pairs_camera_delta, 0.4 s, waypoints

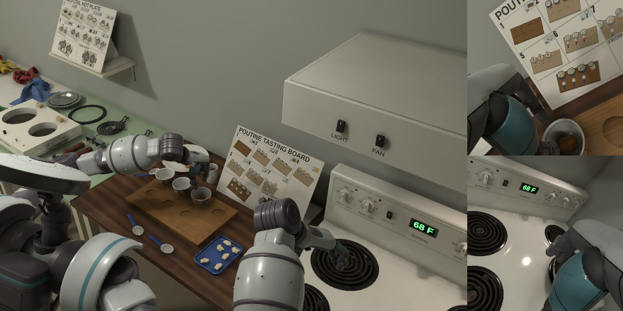R 207 293 1172, 1 82 57, 97 -15 20, 119, tips 21 -14 152, 30 130 154, 6 130 155. L -135 103 1772, 0 81 58, -58 48 -66, 20, tips 22 -30 153, 22 -86 154, 9 -54 92. Camera 1248, -1 -81 -58

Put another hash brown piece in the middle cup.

R: position x=+0 y=+0 z=+0 rotation rx=+0.4 ry=-0.2 rz=-0.1 thumb thumb_x=+0 thumb_y=+0 thumb_z=+0 | L: position x=+0 y=+0 z=+0 grip=+28 thumb thumb_x=+0 thumb_y=+25 thumb_z=+2 index index_x=-1 index_y=-26 index_z=+2 middle middle_x=+0 middle_y=+0 middle_z=+0
